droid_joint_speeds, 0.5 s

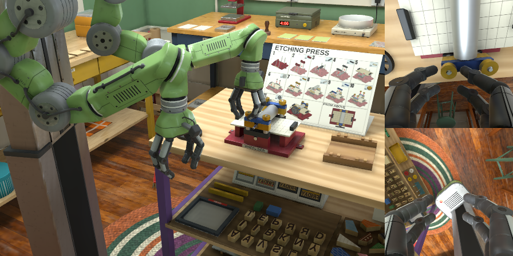R joints -3 -52 82 88 108 161 -118, 342 -192 196, 0 0 -100, -65 -76 0, 48, tips 18 -32 146, 18 32 147, -18 32 146, -18 -32 147. L joints 17 -19 72 50 133 139 -93, 452 278 133, -5 -11 -99, 90 -43 0, 36, tips 19 26 146, 18 -27 147, -18 -23 146, -18 23 146. Torso joints 824. Base. Camera 594 -1029 715, -22 87 -43, 97 23 -4

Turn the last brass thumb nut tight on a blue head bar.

[0.00, 0.00, 0.00, 0.00, 0.00, 0.00, 0.00, 0.62, 0.000, 0.000, 0.000, 0.000, 0.000, 0.000, 0.000, 0.000, 0.000, 0.000, 0.000, 0.000, 0.01, 0.13, -0.53, 0.62, 0.08, -0.07, 2.26, 0.72, 0.000, 0.000, 0.000, 0.000, 0.000, 0.000, 0.000, -0.003, 0.001, 0.000, 0.002, 0.002, 0.000, 0.000, 0.000, 0.000]
